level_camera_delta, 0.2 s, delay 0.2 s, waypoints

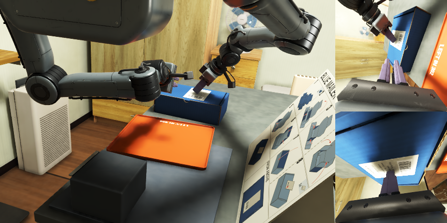R 150 374 1159, -45 81 37, -45 15 -88, 0. L 45 305 1019, 33 38 86, -14 93 -35, 12. Base. Camera 1403, 3 38 92, 100 -7 0

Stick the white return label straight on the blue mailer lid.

R499505498501499500501 L500500501501500499500 B500500500
